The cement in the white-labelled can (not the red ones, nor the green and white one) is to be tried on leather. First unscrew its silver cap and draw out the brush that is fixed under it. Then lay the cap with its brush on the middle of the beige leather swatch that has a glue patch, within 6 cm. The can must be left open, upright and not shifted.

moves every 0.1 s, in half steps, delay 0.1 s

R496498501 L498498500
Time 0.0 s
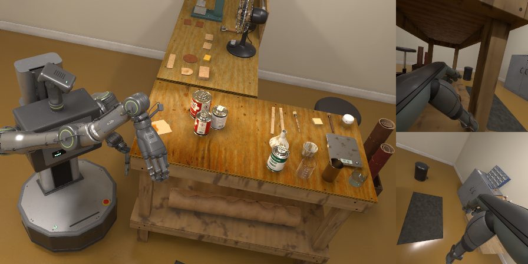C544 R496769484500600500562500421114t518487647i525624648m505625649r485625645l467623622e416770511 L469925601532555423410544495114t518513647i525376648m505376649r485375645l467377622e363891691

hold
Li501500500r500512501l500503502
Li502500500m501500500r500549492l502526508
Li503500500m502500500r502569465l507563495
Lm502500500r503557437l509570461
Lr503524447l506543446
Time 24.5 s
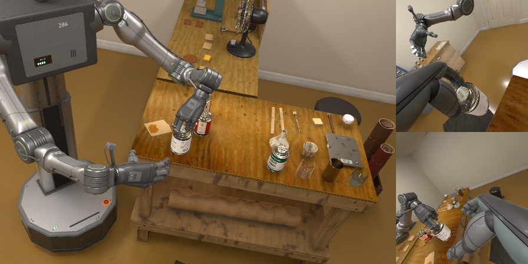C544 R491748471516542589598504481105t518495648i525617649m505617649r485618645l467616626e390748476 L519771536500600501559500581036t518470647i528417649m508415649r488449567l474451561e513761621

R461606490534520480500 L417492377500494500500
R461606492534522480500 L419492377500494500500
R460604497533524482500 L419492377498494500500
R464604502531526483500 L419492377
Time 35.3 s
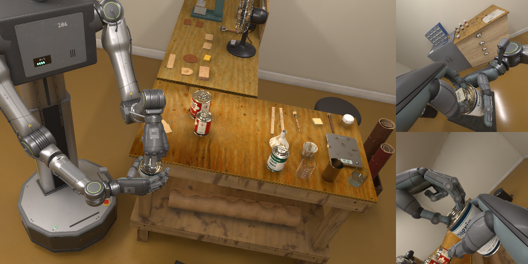C544 R494783494545501589589497455106t518496648i526624648m505614649r485614645l467622623e379780510 L490770487500600500479500598034t514470647i527422648m508415649r488449567l474451561e465777566

hold
Ri500498501l500499500
Ri500497501
Ri500495501 Lt508451479
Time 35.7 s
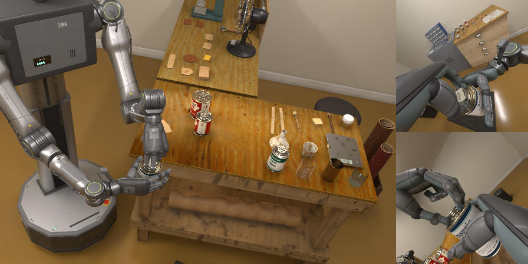C544 R494783494545501589589497455110t517494648i525628647m505617649r485617645l467621623e379780509 L490770487500600500479500598034t515470647i527422648m508415649r488449567l474451561e465777566

Ri500492502l499502499
Ri500492501l499502499
Ri501494501l499503499
Ri501496500
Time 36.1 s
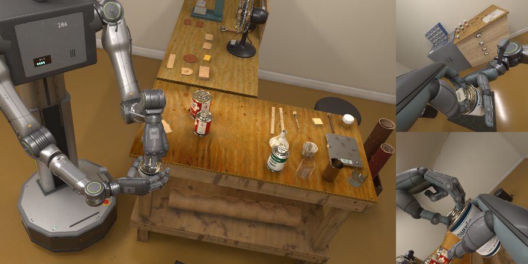C544 R494783494545501589589497455107t517495648i525621649m505617649r485617645l467618625e379780510 L490770487500600500479500598034t515470647i528422648m508415649r488449567l474451561e465777566

hold
R495496503502502498500i500499500l500499500 Lt508451478m499529486
R493494504l500498501
Ri499501501
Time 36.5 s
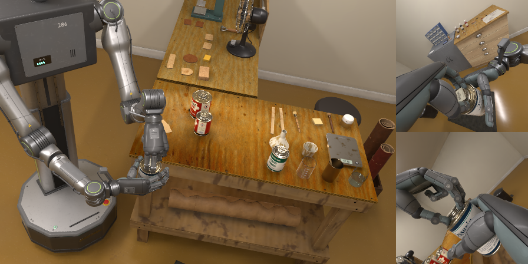C544 R494783494545501589589496455104t517494648i526616649m505617649r485617645l467620624e379781510 L490770487500600500479500598034t516470647i528421648m508415648r488449567l474451561e465777566

R495496503l500497502
R497498503500500498500i500500501l500499501
Ri500499500
hold
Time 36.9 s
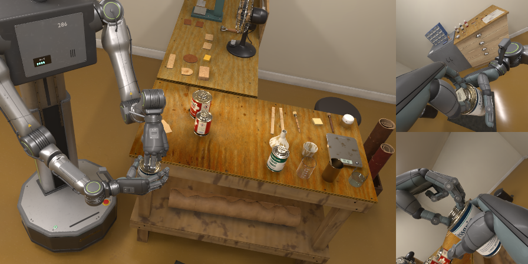C544 R494782494546500589589496454106t517494648i525619649m505617649r485617645l467618625e378781510 L490770487500600500479500598034t518471648i528422648m509416648r488449567l474451561e465777566

Ri501500500m500499500r500499500l500499500
Rt500503500i500501500m500496500r500496500
Rt500507500m500492500r500493500
Rt500509500m500490500r500490500
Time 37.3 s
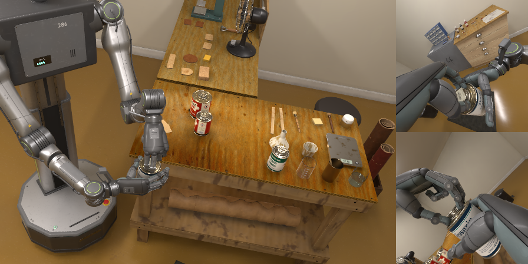C544 R494783494546500589589495454105t518495648i525620649m505616649r485616645l467614627e378781510 L490770487500600500479500598034t518471648i528422648m509416648r488449567l474451561e465777566

Rt500510500m500489500r500490500
Rt500509499m500490499r500489500
Rt500509500m500490500r500490500
Rt500509500m500490500r500489500
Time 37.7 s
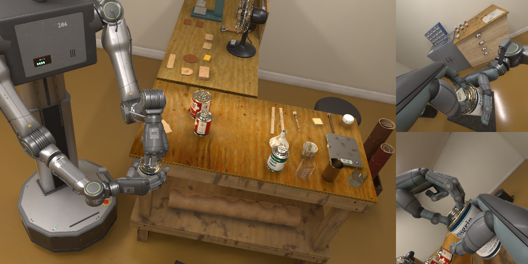C544 R494783494546500589589495454086t518508648i525620649m505602649r485603645l467613627e378781510 L490770487500600500479500598034t518471648i527422648m509416648r488449567l474451561e465777566

Rt500510500m500489500r500490500 Lt507451478i498518494
Rt500497500m500495500r500495500
Rm500495500r500496500
Rt501516498i500490502m500497499r500510500l500497501
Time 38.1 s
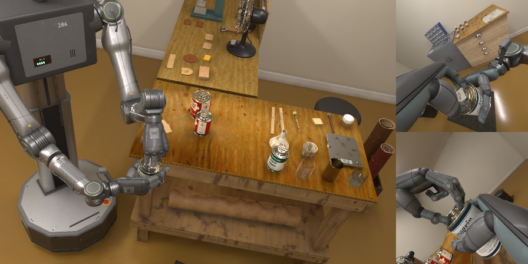C544 R493782494546500589589495454073t518514648i525620649m505590649r485590645l467613627e378781510 L490770487500600500479500598034t518471648i528422648m510416648r488449567l474451561e465777566

Rt503540492i500478503m500492498l500496502
Rt505554483i499469502m500489496l500495502
Rt504548485m500489496l500495502
Rt503544487i500478501m500489496
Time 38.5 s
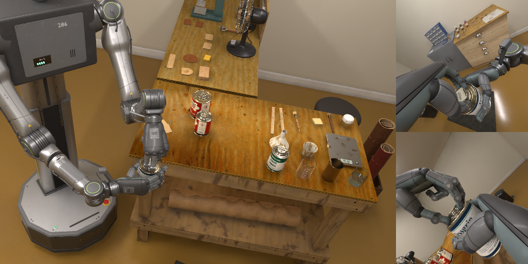C544 R493782494546500589589495454058t519522646i524610650m505586648r485600645l467611628e378781510 L490770487500600500479500598034t519471648i529422648m510416648r488449567l474451561e465777566

hold
Rt502543487i500482502
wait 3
Ri500479501m501490497 L497498503t503471491i498510497m498517494
Lt500497500i500501500m500502500
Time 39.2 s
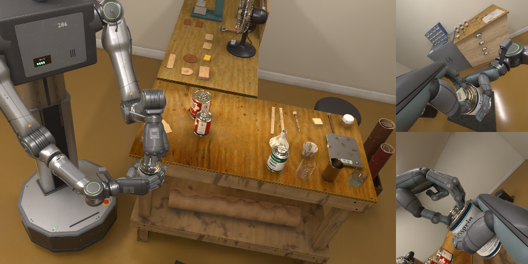C544 R493782494546500589589495454058t519522646i524609650m505586648r485600645l467611628e378781510 L490770487500600500479500598034t519471648i529422648m510415648r488449567l474451561e465777566

Lt500501500i500499500m501500500
Lm501500500
Rt501543488i501483502 Lt500500499i500500499m500500499
Lt501500500i500499500m500500499
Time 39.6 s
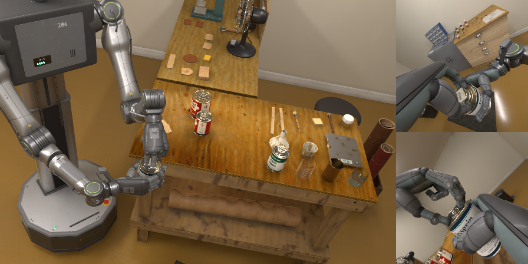C544 R493783495546500589589495454057t519522646i524606650m505586648r485600645l467610628e378781510 L490770487500600500479500598039t518473648i529420649m510413649r488449567l474451561e465777566

Lt501504500i500496500m500496499
Lt500507500i499492501m499493500r500503503l501502504
Lm498494501r500504505l500501504
Rt500543487i500480501l501496501 Li500497501m498499501r500502507l501502507
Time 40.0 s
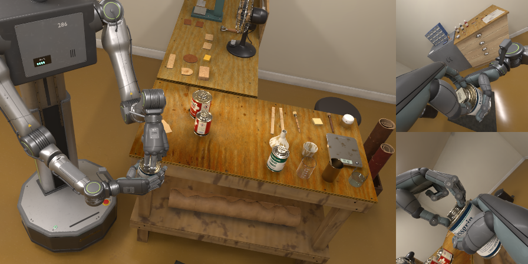C544 R494783495546500589589495454058t519522646i525609650m505586648r485600645l467611628e378781510 L490770487500600500479500598043t519475648i529417648m510411648r488449567l474451561e465777566

L498500502t499503501m499500501r500500509l501501507
L501500504t499501501m499504500
Ri500484502l501495502 L505502503t500497500i500501499m499502499r500500503
L507502505t500489498i499505499m500506498r500500498l500500498
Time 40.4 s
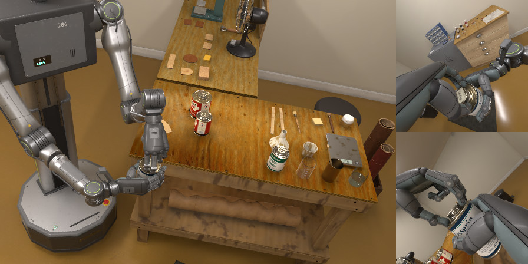C544 R493783495546500589589495454057t519521646i524606650m505585648r485600645l467611628e378781510 L490770487500600500479500598047t518476648i528414649m508408649r488452578l475453570e465777566

L505502505t501486498i499506499m500506499r500500496
Rt499543488i501480501l501496501 L503500503t499504501i500497501m500501501r500500501l500500501
Lt499507501i500496500
L500500502t498507501i500496501
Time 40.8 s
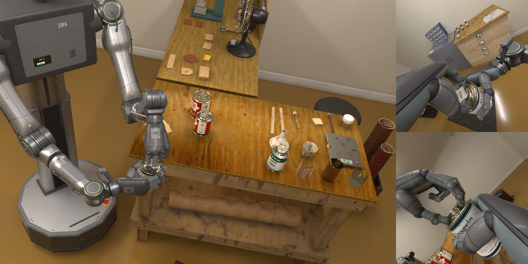C544 R494783495546500589589495454058t519522646i524608650m505585648r485600645l467611628e378781510 L491770488500600500479500598040t519472648i528415649m507412648r488452576l474453569e467777567

Ri501484502l502495502 Lt498506500i500498500
Li500501500
hold
Ri500481501l501498501 Lt500498500i500503500m500503500
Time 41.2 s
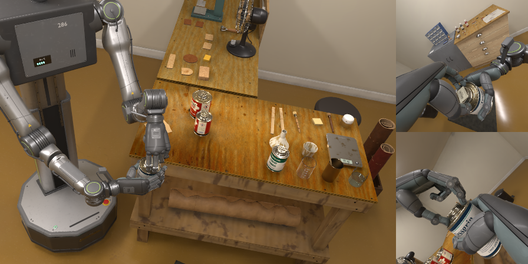C544 R494782495546500589589495454058t518522646i525609650m505586648r485600645l468610628e378781510 L491770488500600500479500598047t518476648i528412649m507412649r488452579l474453571e467777567

Lt500493500i500507500m500507500
Lt500489500i500510500m500509500
Lt500501500i500508500m500501500
Lt501484496i499507498m500508497r500500499l501500499
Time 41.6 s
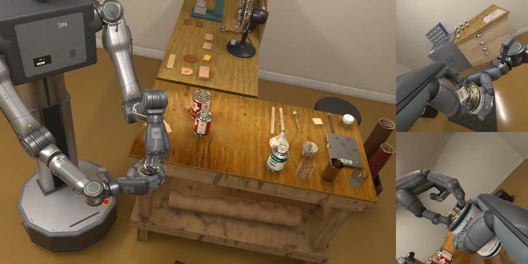C544 R494783495546499589589495454057t517522646i525606650m505586648r485600645l468612628e378781510 L492770488500600500479500598040t518474648i528416650m507415650r488452579l474453571e467777567

Lt503463488i498516495m499517493r500500496l501500497
Lt506448477i497525491m499525489
Lt506450478r500500496l501500497
Lt505449477i496528490m499527488r500500497l501499497
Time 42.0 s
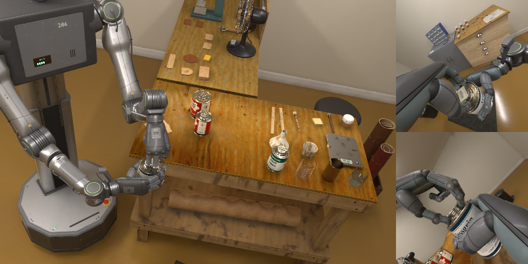C544 R494783495546499589589495454057t517522646i525606650m505586648r485600645l468612628e378781510 L491770488500600500479501598037t518471647i529417649m507416649r488452575l475453568e467777567

Ri500485502l500496501 Lr500500497
Lr500499497l500500497
hold
Li497528491r500499497l500500497
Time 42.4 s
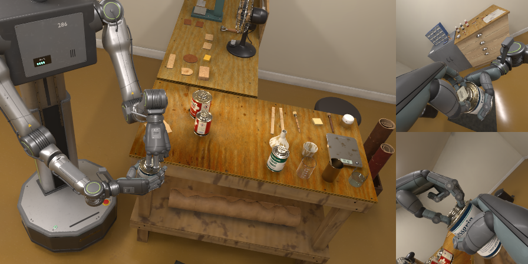C544 R494783495546499589589495454058t518522646i524609650m505586648r485600645l467612628e378781510 L491770488500600500479500598036t518471648i528417649m505417649r488452572l475452565e467777567

hold
Lr500499497l500499498
Rt500524496i501490501m500495499l501498501
Rt500502500i500499500m500499500l500500501
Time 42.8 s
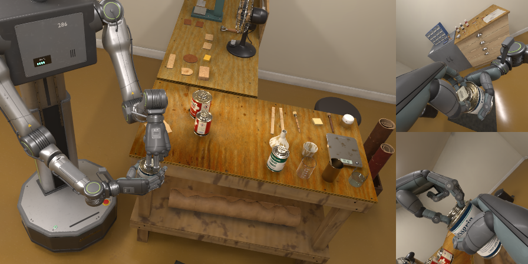C544 R494783495546499589589495454058t518521646i524609650m505586648r485600645l467612628e378781510 L492770488500600500479500598036t518471648i529417649m505417649r489451568l475452562e467777567

Rt499500500i500501500m500501500l500501500 Lm502526489r499498499l500499499
Rt500501500r500501500l500501499
Rt501501500i500500501m500500499r500502500l500502499
Rt501501500i500500501m500500499r500503500l500502499
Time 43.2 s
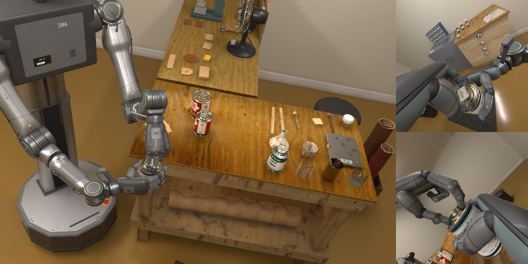C544 R494782495546499589589495454064t517518646i524611650m505588649r485600645l467612627e378781510 L491771488500600500479500598036t518471648i530417649m507417649r488449567l474451561e467777567

Rt501498500i500503501m500503500r500505500l500504499
Rt501488501i501506499m500513500r500508500l500505498
Rt501482501i501508498m500520500r500510500l500506497
Rt501479500i502505498m500521500r500510500l499506497
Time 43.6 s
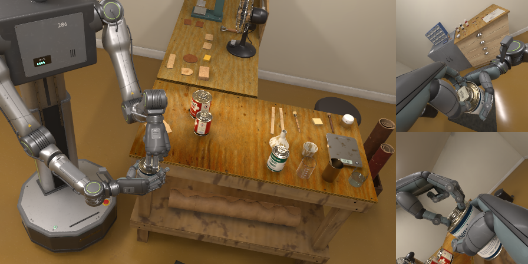C544 R494782494546500589589496454073t518515646i524619650m505590648r485605645l467616626e378781510 L491771488500600500479500598036t518472648i530418649m508418649r488449567l474451561e466777567

Rt500485500m500516500r500510500
Rt500495501i502504499r500506500
Rt499501501r500501500
hold
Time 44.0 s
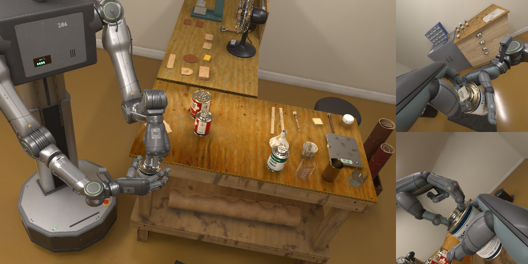C544 R494782494546500589589496454111t518492647i525625648m505616649r485619645l466623623e379781510 L491771488500600500479500598036t518472648i530418649m508418649r488449567l474451561e467777567

Rt500502500
Rt500501500i500499500l500499501
hold
Rl500498501
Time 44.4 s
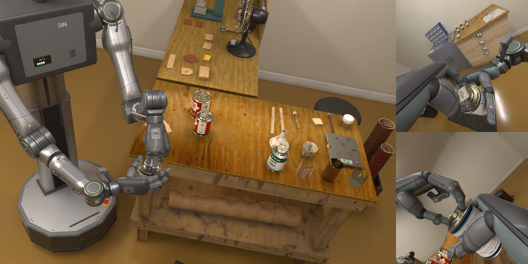C544 R494782494546500589589496454110t518495648i526627647m505617649r485618645l466622623e378781510 L491771488500600500479500598036t518472648i530418649m508418649r488449567l474451561e467777567

R491498496i501500500 L504496507
R479496480l500498501 L514496527
R468496460 L532496552500502500500
R460498443l501498501 L547494580
